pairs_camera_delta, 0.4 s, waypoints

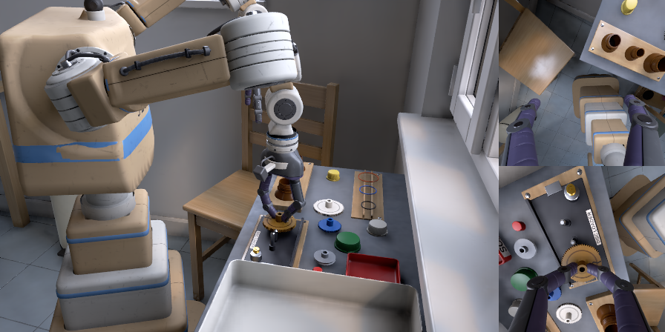R 62 98 933, 0 90 43, -80 -26 54, 9, tips 0 -13 145, 0 13 146. L 9 -153 1219, 0 90 43, 19 43 -89, 126, tips 0 75 146, 0 -74 147. Base. Camera 1311, 0 -90 -43

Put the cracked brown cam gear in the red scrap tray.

R: position x=+25 y=-30 z=-39 rotation rx=+0.0 ry=+0.0 rz=+0.1 grip=-9 thumb thumb_x=+0 thumb_y=+12 thumb_z=-6 index index_x=+0 index_y=-20 index_z=-9 | L: position x=+0 y=+0 z=+0 rotation rx=+0.0 ry=+0.0 rz=-0.1 | base forward=+0 left=+0 turn_left=+0.0
